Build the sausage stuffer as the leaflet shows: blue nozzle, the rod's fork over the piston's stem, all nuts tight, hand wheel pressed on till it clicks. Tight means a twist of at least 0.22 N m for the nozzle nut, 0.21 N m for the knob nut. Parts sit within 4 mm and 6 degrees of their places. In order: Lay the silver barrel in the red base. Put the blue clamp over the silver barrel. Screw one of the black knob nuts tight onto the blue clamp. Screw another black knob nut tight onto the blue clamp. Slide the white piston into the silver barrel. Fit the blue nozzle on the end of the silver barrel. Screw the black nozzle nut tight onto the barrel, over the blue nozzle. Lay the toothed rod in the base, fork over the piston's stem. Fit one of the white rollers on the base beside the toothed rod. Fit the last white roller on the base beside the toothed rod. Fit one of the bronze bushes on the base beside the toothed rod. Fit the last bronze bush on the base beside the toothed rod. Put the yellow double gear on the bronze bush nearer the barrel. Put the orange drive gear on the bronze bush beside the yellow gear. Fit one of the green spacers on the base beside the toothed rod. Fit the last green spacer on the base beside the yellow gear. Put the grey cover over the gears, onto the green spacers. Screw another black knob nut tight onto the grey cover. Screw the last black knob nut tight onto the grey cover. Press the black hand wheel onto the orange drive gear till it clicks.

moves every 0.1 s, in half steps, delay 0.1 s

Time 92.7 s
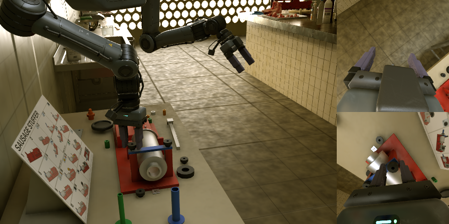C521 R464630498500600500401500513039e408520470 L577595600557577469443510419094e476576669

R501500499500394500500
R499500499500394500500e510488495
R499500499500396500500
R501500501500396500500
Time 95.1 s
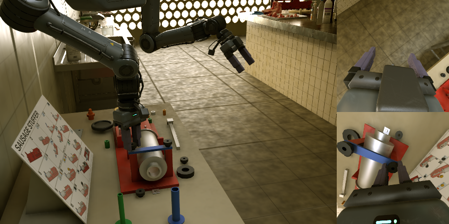C521 R465630498500600499418500443028e410519470 L577595599557577469443510419094e476576668

R500500503501606499500
R500498503503606500500e497504503
R500498503501604499500
R501498501500604500500
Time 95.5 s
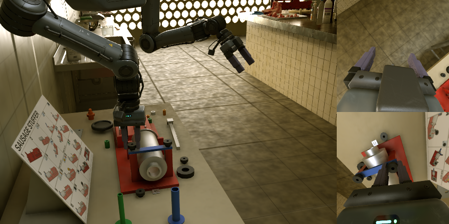C521 R465630498500600500402500520028e408521471 L577594599557577469443510419094e476575669

R501498501501606499500
R501498501501606499500
R501498501500604500500
R501498501500604500500e496504502
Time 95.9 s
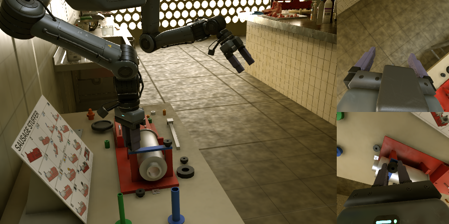C521 R465630498500600500446500584028e406523472 L577595600557577469443510419094e476575669

R501498501501606499500
R501498501501606499500
R501498501501606499500
R501498501500606500500
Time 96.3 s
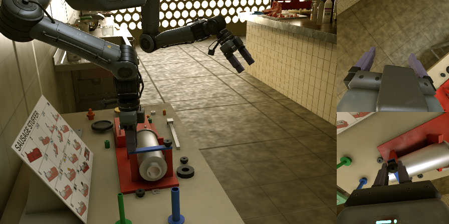C521 R464630498500600500533500594028e405525473 L577595600557577469443510419094e476575669

R501498501500604500511e496504502
R501498501501604499500
R501498501501598499500
R499498501500562500500
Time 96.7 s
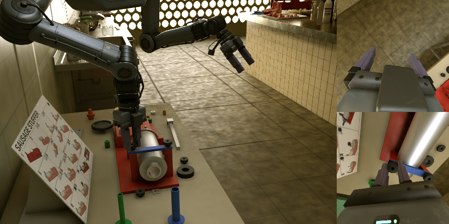C521 R465630498500600500586500551039e403527474 L577595600557577469443510419094e476575669

R499500499
hold
hold
hold
